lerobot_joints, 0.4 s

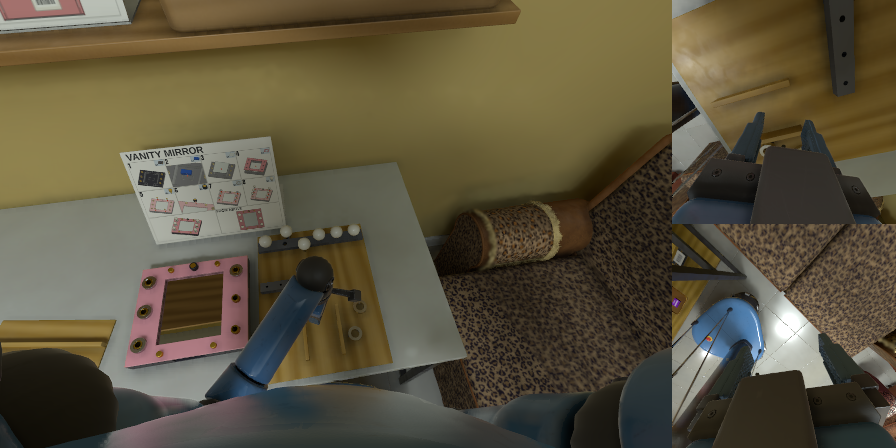R joints 99 -8 117 0 -109 -76, 31 -511 117, 0 0 -100, -40 -92 0, 94. L joints -30 -6 108 -1 -102 105, 353 60 77, 0 1 -100, 96 -27 0, 54. Torso joints 772. Base. Camera 100 3 884, 54 3 -84, 5 -100 0
{"right_j1.pos": 99.2, "right_j2.pos": -7.8, "right_j3.pos": 116.9, "right_j4.pos": -0.2, "right_j5.pos": -109.1, "right_j6.pos": -75.7, "right_grip.pos": 100, "left_j1.pos": -30.1, "left_j2.pos": -6.4, "left_j3.pos": 108.3, "left_j4.pos": -0.6, "left_j5.pos": -102.2, "left_j6.pos": 104.5, "left_grip.pos": 57, "t1.pos": 771.5, "forward.pos": 0.0, "left.pos": 0.0, "turn_left.pos": 0.0}

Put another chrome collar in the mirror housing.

{"right_j1.pos": 99.2, "right_j2.pos": -7.8, "right_j3.pos": 116.9, "right_j4.pos": -0.2, "right_j5.pos": -109.2, "right_j6.pos": -75.7, "right_grip.pos": 100, "left_j1.pos": -45.3, "left_j2.pos": -2.9, "left_j3.pos": 103.1, "left_j4.pos": 0.2, "left_j5.pos": -100.4, "left_j6.pos": 124.1, "left_grip.pos": 57, "t1.pos": 771.5, "forward.pos": 0.1, "left.pos": 0.1, "turn_left.pos": 0.0}
